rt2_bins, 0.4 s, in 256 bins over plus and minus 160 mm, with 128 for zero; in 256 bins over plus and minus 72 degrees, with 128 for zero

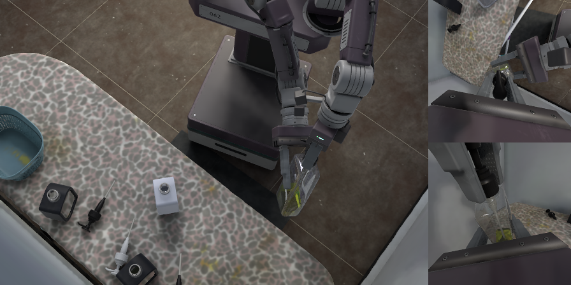R 557 266 874, 88 39 -27, 44 -88 17, 51. L 522 267 969, 30 -4 -95, -94 16 -31, 32. Camera 1037 195 2107, -38 -12 -92, -36 93 2

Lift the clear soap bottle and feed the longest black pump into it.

0 128 128 128 128 128 128 148 128 128 128 152 135 49 196
